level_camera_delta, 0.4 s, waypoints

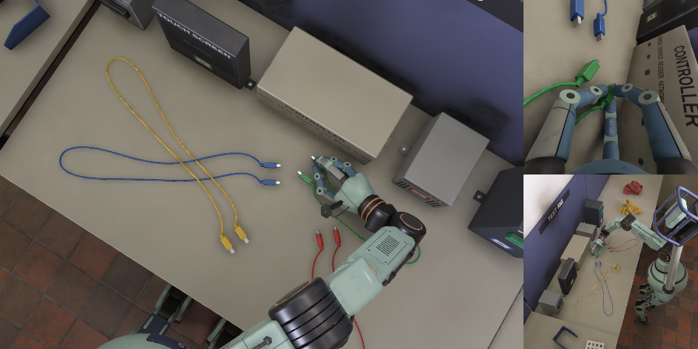R 142 1165 154, -60 47 65, 47 -44 76, 10, tips 0 -13 146, 10 6 146, -12 8 146. Base. Camera 1184, 0 99 11, 100 0 0

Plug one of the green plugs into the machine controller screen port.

R500485500500500500490t500509496i490494495m512492494 B500500500
